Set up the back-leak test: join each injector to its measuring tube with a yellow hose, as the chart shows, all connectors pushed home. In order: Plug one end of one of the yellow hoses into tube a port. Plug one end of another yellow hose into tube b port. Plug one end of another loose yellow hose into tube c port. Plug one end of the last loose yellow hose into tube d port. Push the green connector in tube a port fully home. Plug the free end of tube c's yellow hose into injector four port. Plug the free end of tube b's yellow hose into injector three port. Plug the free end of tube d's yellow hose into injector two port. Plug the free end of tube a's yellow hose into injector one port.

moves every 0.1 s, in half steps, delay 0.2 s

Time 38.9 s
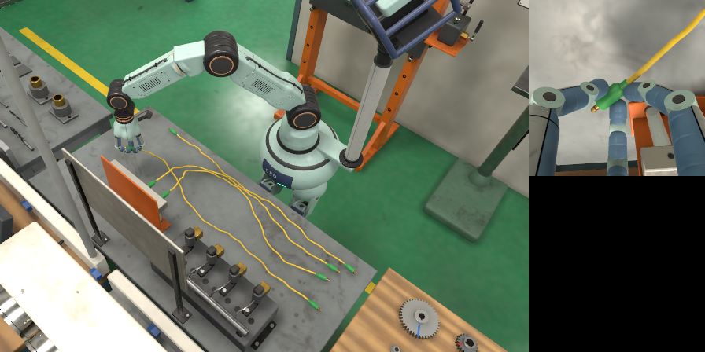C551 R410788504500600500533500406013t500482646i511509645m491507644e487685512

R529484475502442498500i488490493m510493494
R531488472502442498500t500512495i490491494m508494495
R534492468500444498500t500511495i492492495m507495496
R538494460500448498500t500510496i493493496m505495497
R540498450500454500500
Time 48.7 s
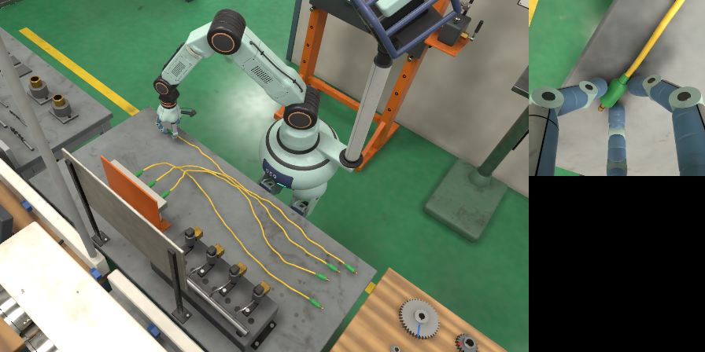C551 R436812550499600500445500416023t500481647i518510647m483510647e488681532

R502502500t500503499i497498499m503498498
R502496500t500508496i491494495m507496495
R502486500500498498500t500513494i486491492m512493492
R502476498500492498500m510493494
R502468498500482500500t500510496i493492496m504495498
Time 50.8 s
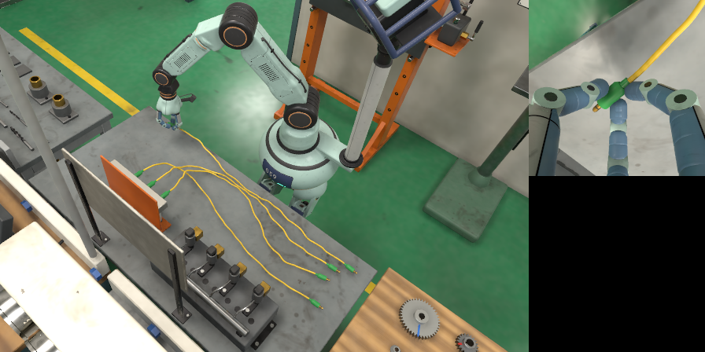C551 R437797543500600500490500400014t500482647i513510645m492507644e497673527

R479482447500448500500
R482484449500448498500
R482484451500448498500
R482484451500448500500
R482486451500448500500
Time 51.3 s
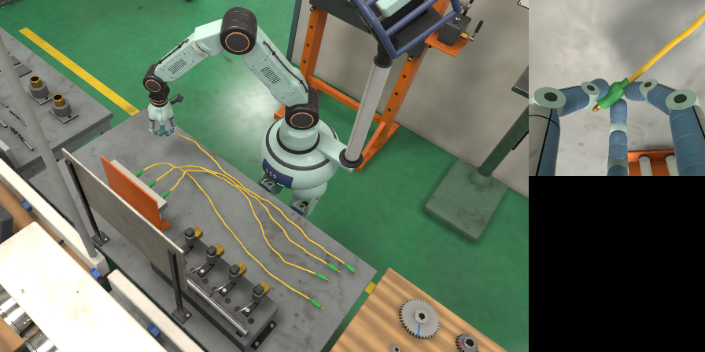C551 R431791527501600501541500409014t500482647i513510645m492507644e497673521

R480486449500446500500
R479486447500446498500
R477484441500448498500
R473484435500450500500
R468484424500462500500
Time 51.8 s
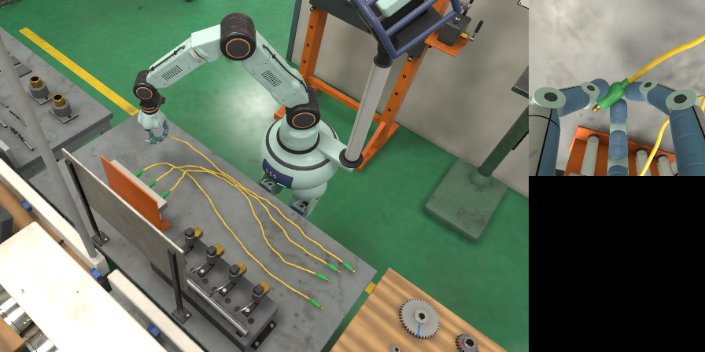C551 R426787513502600501580500440014t500482647i512510645m491507644e496675515

R464486418500478500500
R466492426500490500500
R471498443i492492495m506494496
R480502463i493493496m505495497
R487502477
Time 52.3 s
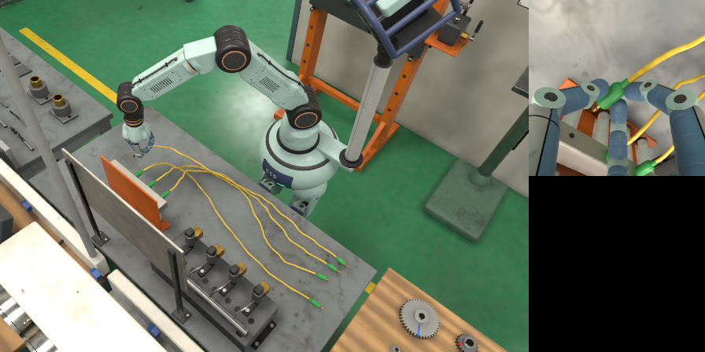C551 R417784493502600502590500457014t500482647i512510645m491507644e491681507

R492502490
hold
hold
R500498500
hold
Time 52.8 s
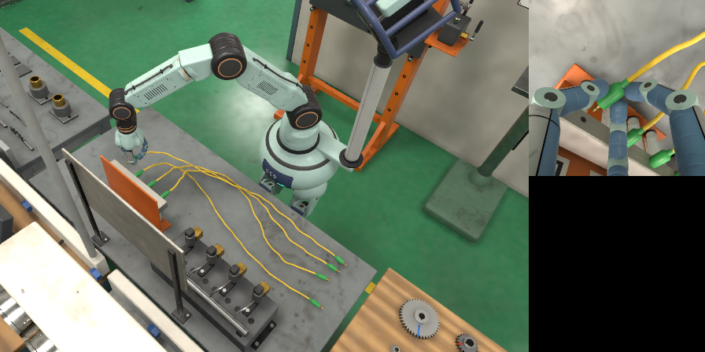C551 R415785490501600502590500457014t500482647i512510645m491507644e490683506

hold
R496500496498498500500
R492502490498496502500
R489502487
R491500488500498500500
R491500490500498500500
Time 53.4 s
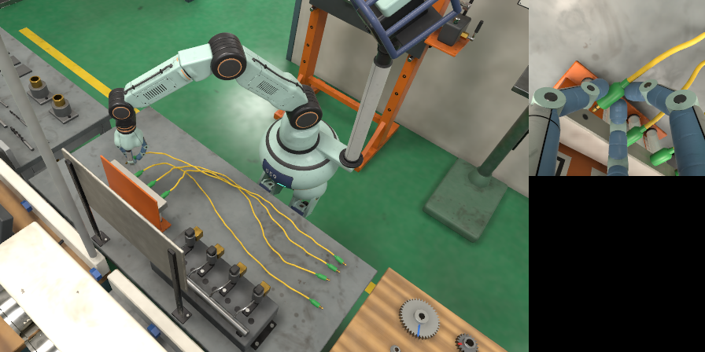C551 R414785489501600501591500459014t500482647i512510645m491507644e489684505

R491500490
R492500490
R494500492
R496500496
Ri492492495m506494496
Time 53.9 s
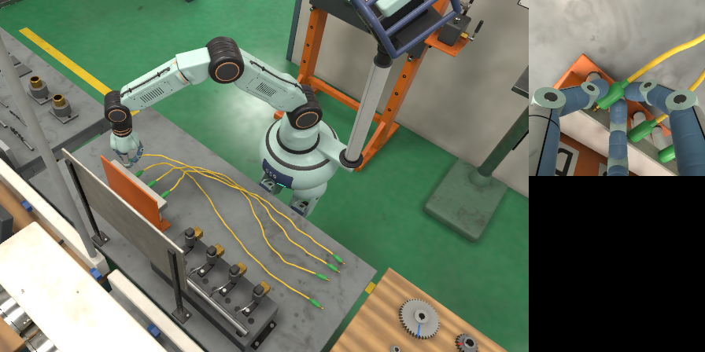C551 R411785486501600501591500459013t500483646i512510645m492507644e488686504

R498500498t500511495i491491494m508493495
Rt500512494i489490493m509492493
R498500496t500515492i486488491m512490491
R494500492t500519490i482486487m516488488
R489500487i482485487
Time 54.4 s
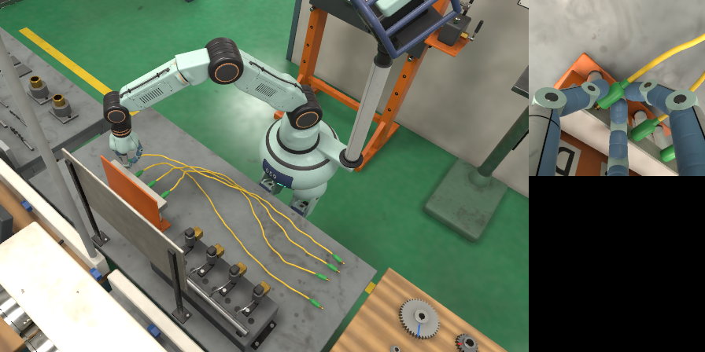C551 R411785486501600501591500459013t500483647i512510645m492507644e488686504

R485500483t500520489m513488489
R483500479m509488492
R483498477m506487493
R483498477t500519490i480486487m508487491
R485500479
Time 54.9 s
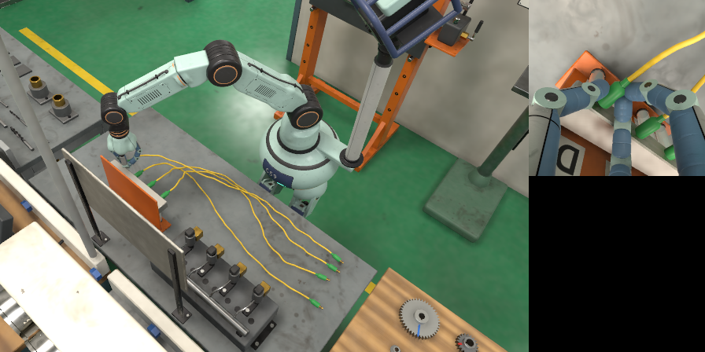C551 R410785484501600502591499459012t500483646i513510645m500509641e486689503

R489500483
R494500490
R500500496
R502500498
R504500500
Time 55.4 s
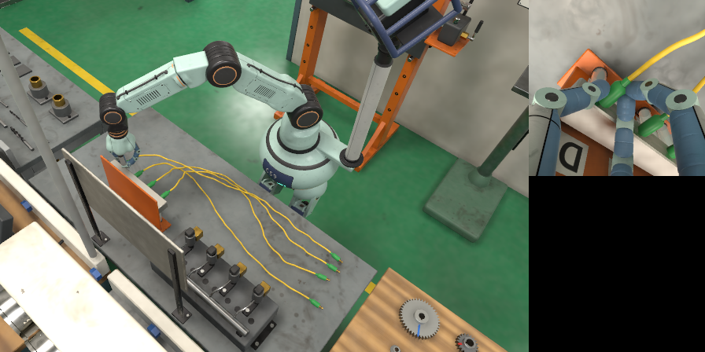C551 R409785484501600501591500459013t500483646i513510646m502509640e486688503

hold
hold
R502502500t500515493i486490491m507492494
Rt500505498i495496497m502497498
R506500506t500499500i501500500m499501500
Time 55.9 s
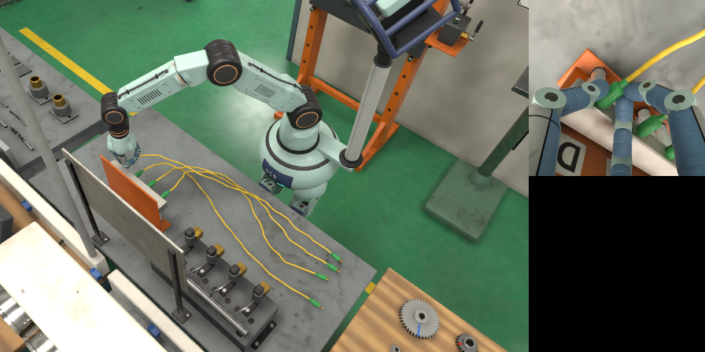C551 R410785484500600501591500459011t500483647i512509645m500508641e487687503

R511498513
R515490519t500498500i503502500m498501500
R519482523t500500499i501501500m500501500
R521474521t500495500i505503500m491504502
R527470515i505502501m487503504
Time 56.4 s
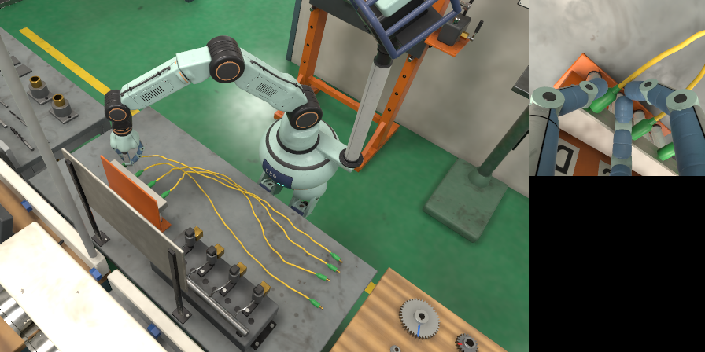C551 R413783488500600501591500459015t500480647i514510645m498509641e490684505

R548464500i506501501m485502504
R569464479500498500500m489501504
R580476454m492500502
R583488436
R580496428498498500500m497500501
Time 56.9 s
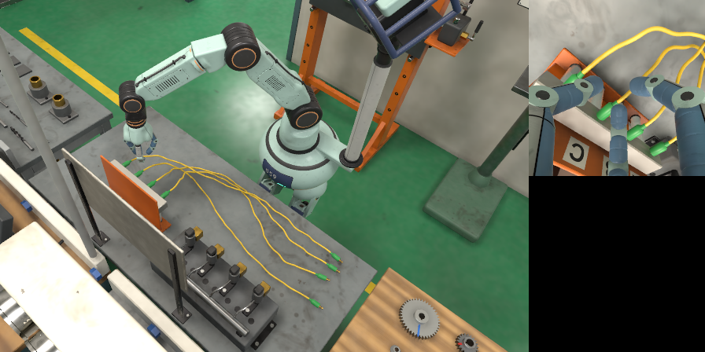C551 R430774483500600501592501460030t500476647i520512646m481512646e502672505

R576500428
R572504427
R565510431
R545524444
R524536457
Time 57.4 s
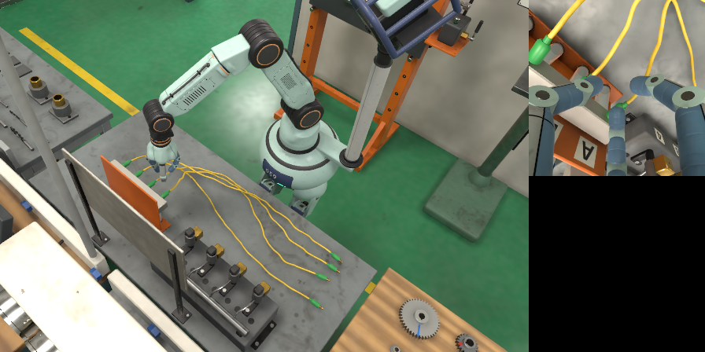C551 R448775465499600500592501461032t500476647i520512646m479512647e514667500

R505540470
R493536482
R491528490
R494518494
hold
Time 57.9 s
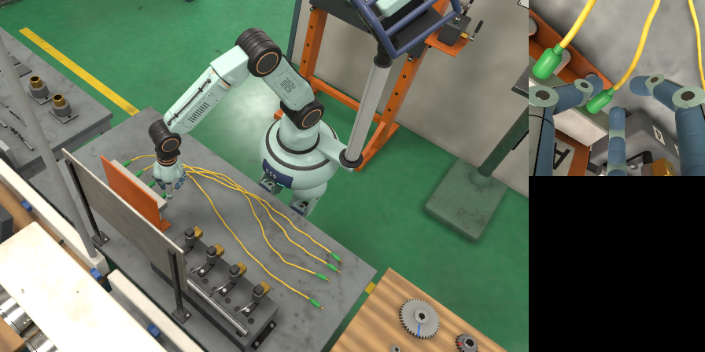C551 R450785458500600500592500461032t500476647i520512646m479512647e510671494

R500502498
hold
hold
R494500496t500501500m500499500
R488502491t500504500i497498500m503498500
R489502489t500506498i494497498m505495498
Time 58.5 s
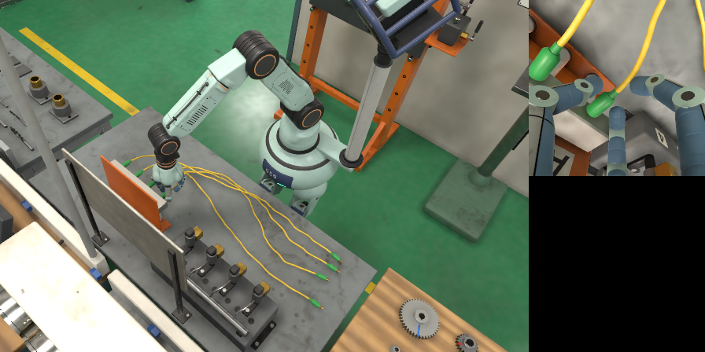C551 R449785457500600500592500461031t500476647i520512646m481513647e509672494

R489502489t500511495i486492494m510490494
R491502490t500516493i479488489m515486490
R492500492t500517492i479487487m514486490
R494500494500500500500i483488489m511488491
Rt500516492m511488492
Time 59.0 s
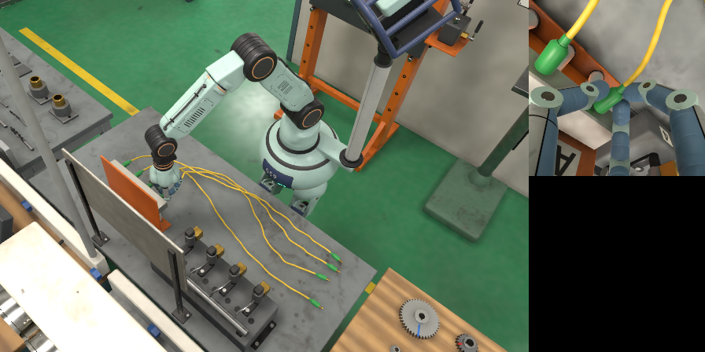C551 R447786456500600500592500461010t500484645i509507643m495509641e508673493

hold
hold
hold
R496500494500504500500t500519490i482488487m514486489
R496500492498508500500i481487486m514486488
R495500488
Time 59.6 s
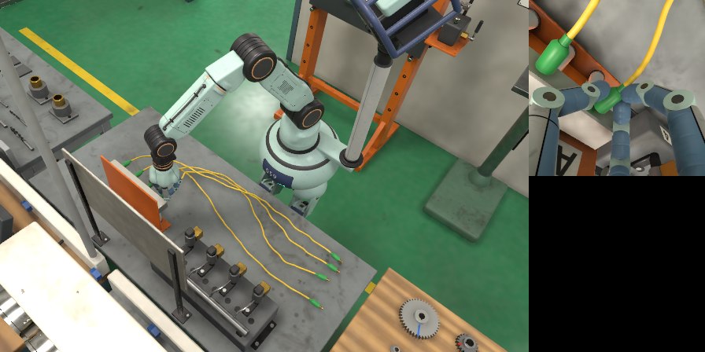C551 R447786456500600500592500461009t500484645i509507643m495509642e508673493

R489500483500502502500
R485500479
R483500477
hold
hold
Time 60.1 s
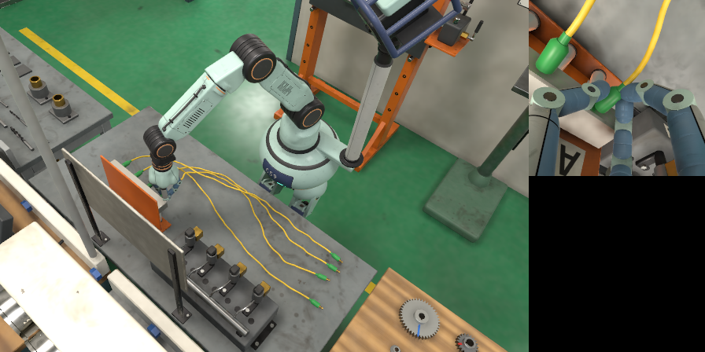C551 R447786455500600500590500457010t500484645i511507643m501509640e507674492

R489500485
R492500490
R496500494
R498500496
R498500496
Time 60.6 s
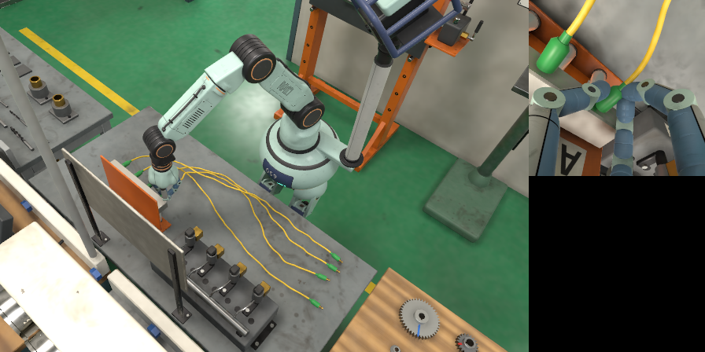C551 R447786455500600500590500457009t500484645i510507643m501509640e508674492

R498500496t500520489i480488485
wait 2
Rt500518491i482489488m509490492
R500500498t500508496i493495496m499497500
R504500502t500496500i507503502m486505505
R508498508t500492501i511505503m482506506
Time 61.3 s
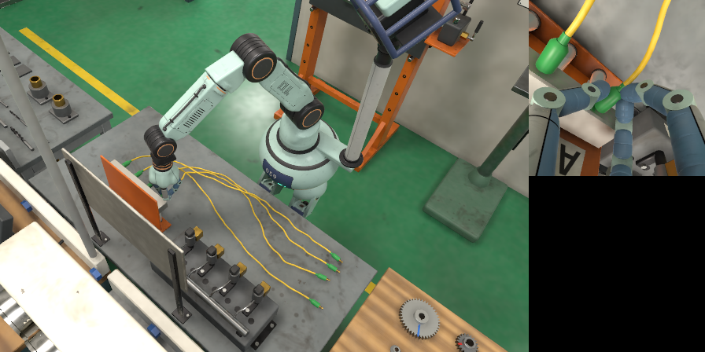C551 R447785455499600500590501457009t500484645i510507643m500509640e508673493

R515490517t500489501i516507503m477508506
R521482521t500491501i517507503m478507505
R529478517t500496500i508504501m486501502
R538478508i501501500m497498500
R561482489500496498500t500501500m502497500
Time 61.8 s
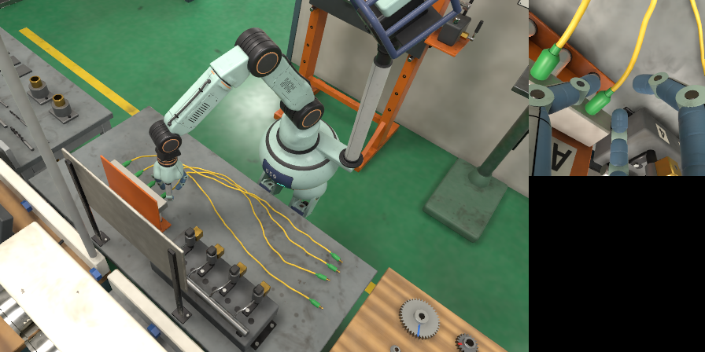C551 R452782459499600500590501457044t500472646i526515647m474517647e513669496

R586486470500492498500i498499500m504498500
R598494455500484500500
R599502443500476500500
R595508437500470498500
R593512434500464498500
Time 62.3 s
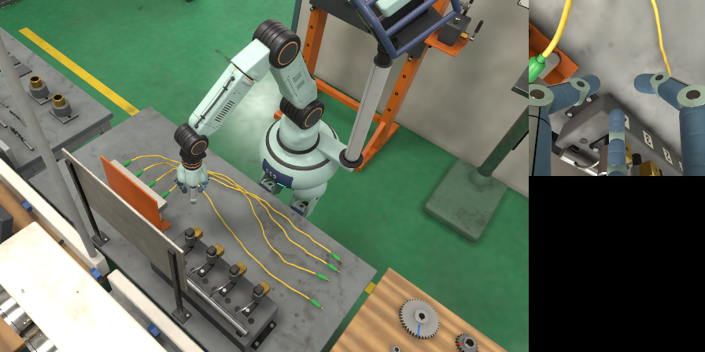C551 R474780450499600500595501468039t500473646i524514647m476514647e525663496

R593514432500460498500
R593514432500458498500
R594514430500456498500
R591514432498454498500
R593514432498452498500
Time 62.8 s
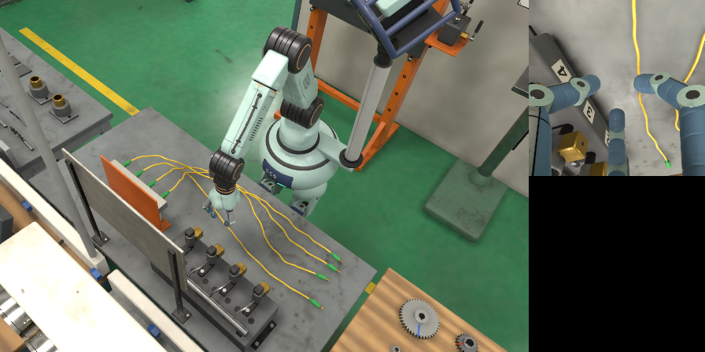C551 R502783430499600500600501510039t500473646i524514647m477514647e532664489

R594514430500450498500
R593514432500452498500
R594514430498452500500
R592514430498454500500
R593516432500454498500
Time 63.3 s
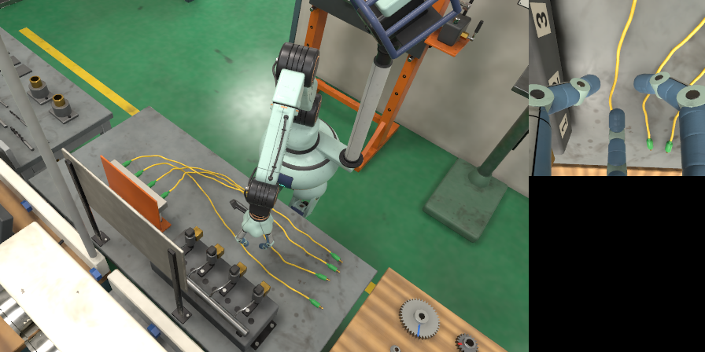C551 R527787411499600500585501553039t500473646i524514647m477514647e539668478

R593516432500456498500
R593516432498460498500
R591518432498464498500
R591520434500468500500
R587526434498476500500
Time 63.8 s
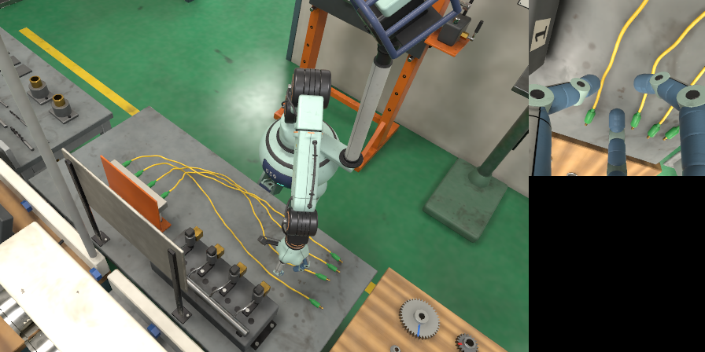C551 R550791395500600500562500579039t500473646i524514647m477514647e549677464

R581532440498482498500
R564534453498490498500
R548534466
R529528477
R515520487
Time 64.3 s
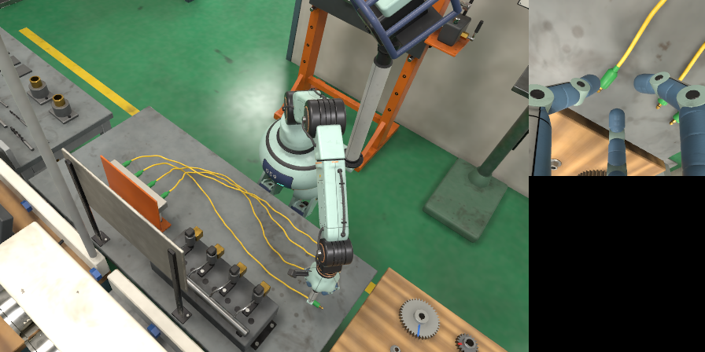C551 R570800380500600500549500587039t500473646i524514647m477514647e558690452

R506510494
hold
hold
hold
R498510506
R498520510
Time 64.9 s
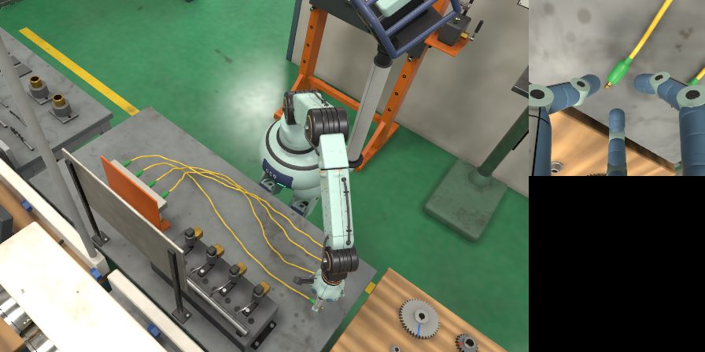C551 R572802379500600500550500587039t500473646i524514647m477514647e560692451

R498528510
R500532508
R500532506
R500526502
R500518500
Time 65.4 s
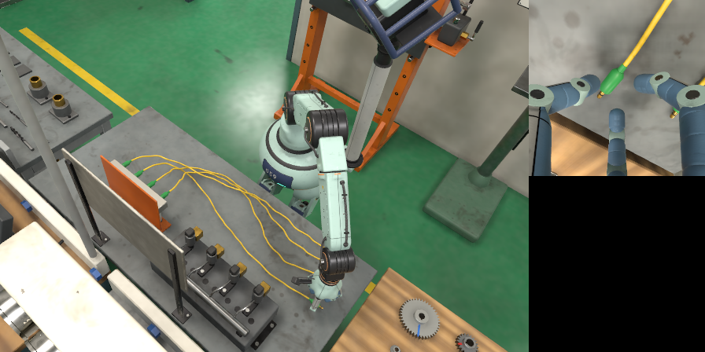C551 R571809381500600500550500587039t500473646i524514647m477514647e559694449

R500512500
R500506500
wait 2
Ri499500500
R500504500t500505500i495497500m505497500
Rt500511500i490494500m510494500
Rt500511500i490494500m511494500
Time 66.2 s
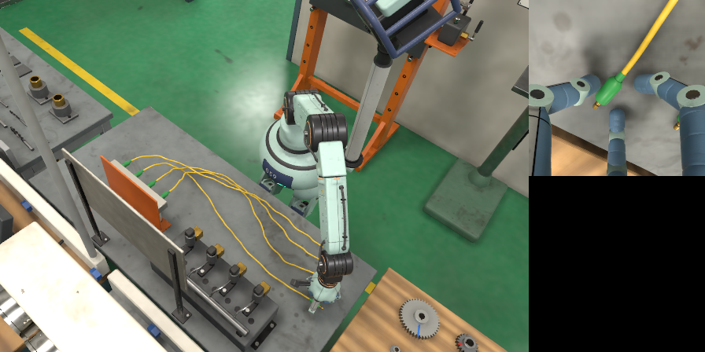C551 R571812381500600500550500587037t500474646i523513646m477513647e559695449

Rt500512500i490494500m511494500
Rt500502499i497498498m503498498
Rt500506495i491495494m508495494
Rt500511492i486491490m514491490
Rt500512494i488492493
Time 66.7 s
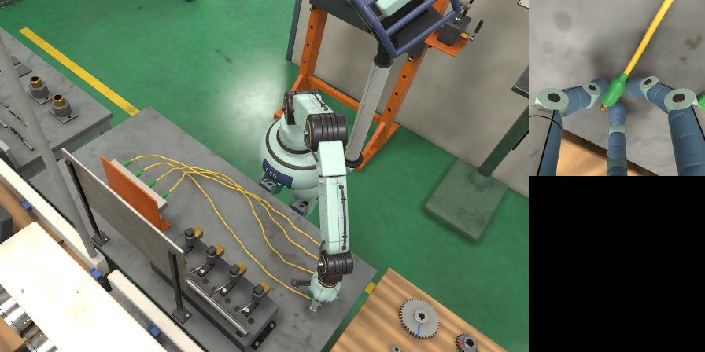C551 R571812381500600500550500587018t500482647i514509646m486509646e559695449

Ri496495498m508491495
Ri499495499m508489494
Ri499494499m508488494
hold
Rt500513494i499493498m508488494
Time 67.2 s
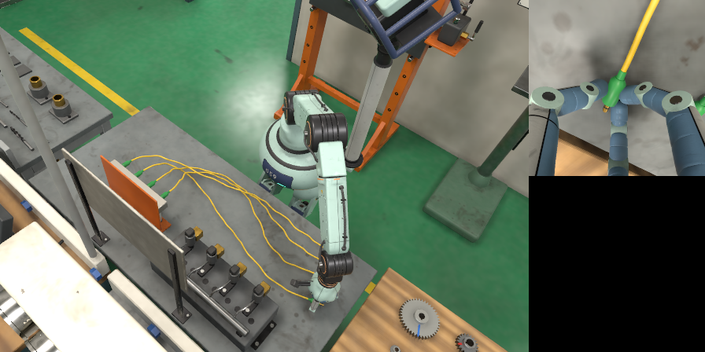C551 R571812381500600499550501587013t500482646i508507643m489509644e560695449

R500498500
R500490500i500493498m507487494
R498480500500504500500t500512495i503495500m504489496
R498470502500512500500t500510495i506497501m502490497
R496466504502524500500t500511495i506497502m502490497
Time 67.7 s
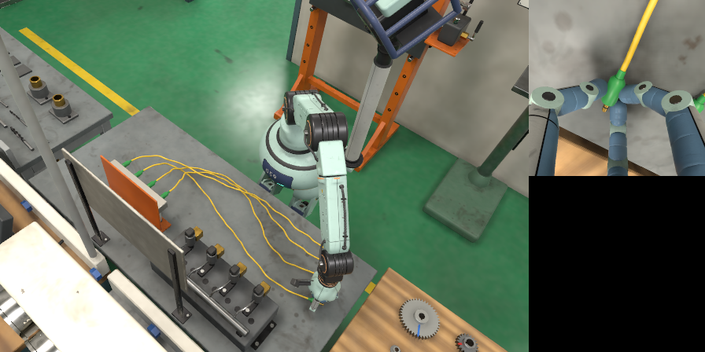C551 R571810381500600500551500586013t500481646i508506643m489508645e559694449

R496466504502532500500t500513494i505496501
R494468504500534500500i501496500m503491497
R494470506500534500500
R494476506500526500500
R494482504500518500500
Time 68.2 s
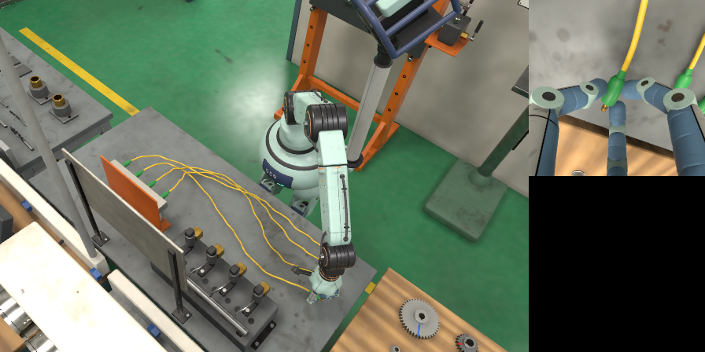C551 R570800382500600500574500567015t500482646i512506645m487508645e558689453

R496490504
R498496502
hold
R500500500500502500500
hold
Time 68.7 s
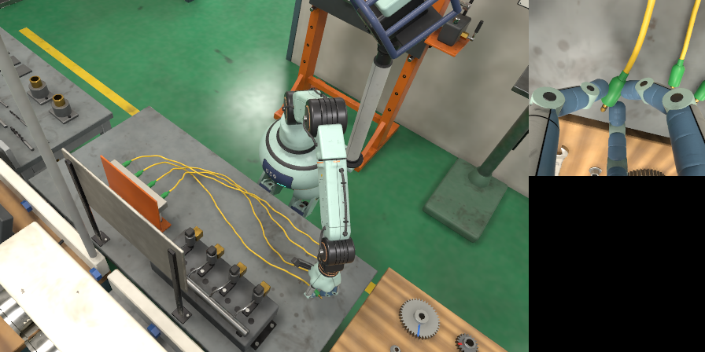C551 R569798383500600500578500563015t500482646i512506645m487508646e558687454

hold
R502510498500494500500
R506522494500486500500
R508536492500474500500
R510546491500468500500
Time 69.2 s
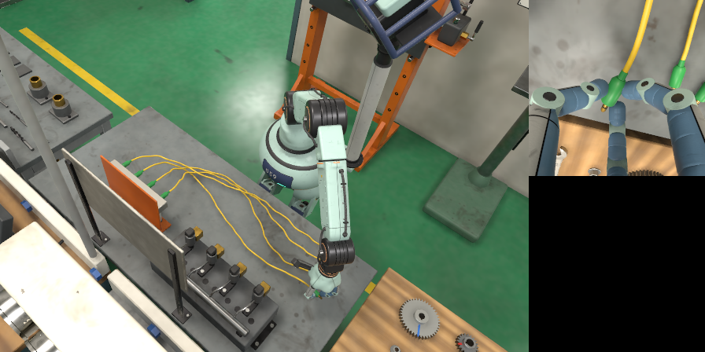C551 R570802382500600500574500568016t500482646i512507645m487508646e558689453

R508544492500476500500
R506536496
R502524498
R500514500498498500500t500509496i500496499m504494497
R500508500t500503499i500499500m501498499
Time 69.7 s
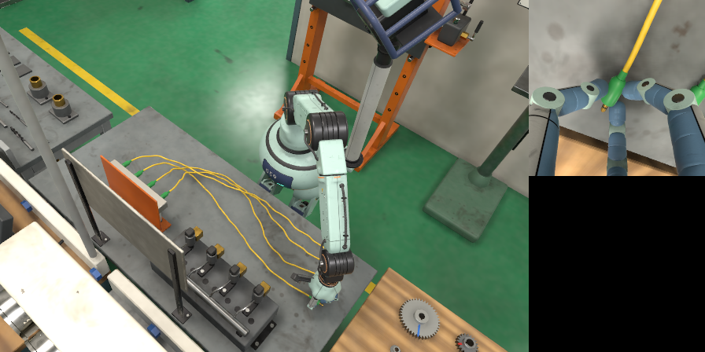C551 R571811381500600500563500577016t500482646i512507645m487508646e560695449

R500502500500500500500t500499500i501501500m499500500
Rt500497500i503502500m497501500
Rt500495500i505502500m495502500
Rt500492500i510505501m490505501
Rt500494500m492504501
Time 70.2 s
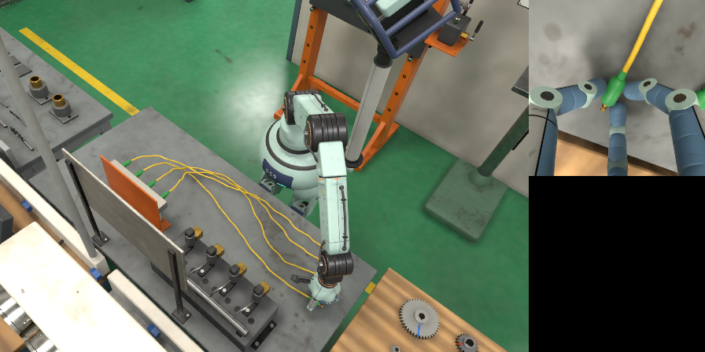C551 R571812381500600500563500578024t500478646i515510645m484510646e560695449

hold
hold
hold
hold
R500486500
R500474500
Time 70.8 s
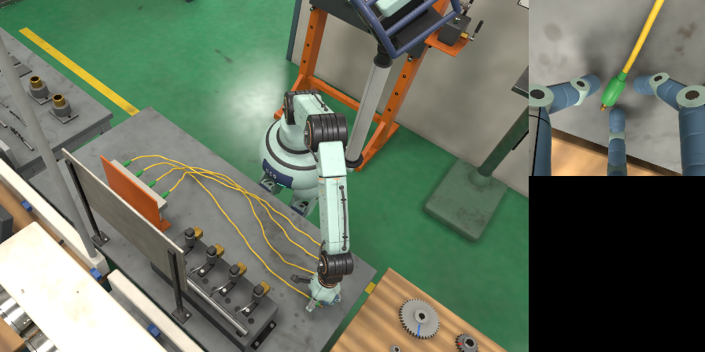C551 R571811381500600500563500578038t500473646i523514646m477514647e560695449

R500474502500494500500
R500478504500488500500
R502478506500482500500
R502480506500480500500
R500482504500484500500
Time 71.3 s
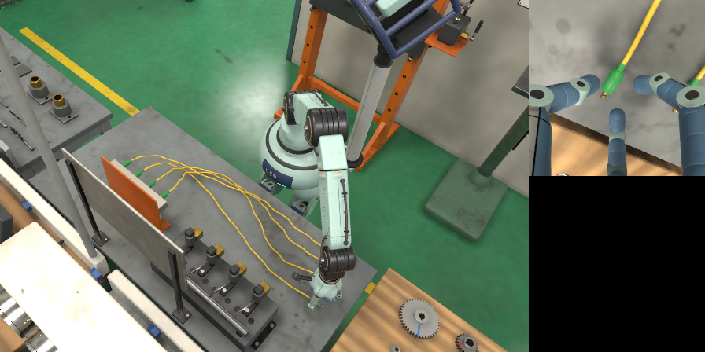C551 R572805382500600500554500584038t500473646i523514646m477514647e559691451

R498486502502492500500
R500492500502496500500
R500498500
hold
hold
